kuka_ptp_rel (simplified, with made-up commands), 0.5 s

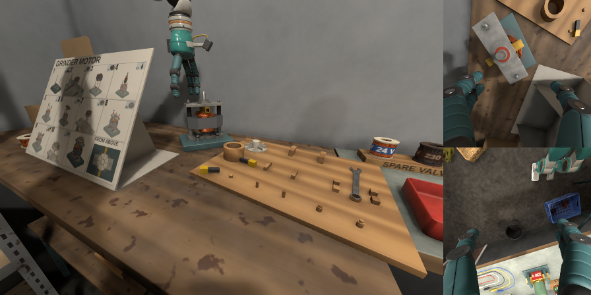R joints 78 111 -53 131 113 -88 -47, 304 -357 195, 0 0 -100, 0 100 0, 126, tips 0 -75 146, 12 74 147, -12 74 147. L joints 103 94 -92 86 -73 86 -136, 456 490 174, 1 0 -100, -84 -54 -1, 113, tips 0 66 146, 12 -64 147, -12 -65 147. Torso joints 471. Base. Head 44 23. Camera 174 65 199, 66 65 -38, 70 -71 0

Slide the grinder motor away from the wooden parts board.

L: PTP_REL {A1 0.76, A2 -4.84, A3 0.55, A4 -5.20, A5 0.21, A6 1.36, A7 10.89}
L: GRIP(82.9)
L: SET_thumb({thumb_x 0.0, thumb_y -8.8, thumb_z 0.5})
L: SET_index({index_x 0.0, index_y 16.9, index_z 0.2})
L: SET_middle({middle_x 0.0, middle_y 16.9, middle_z 0.2})
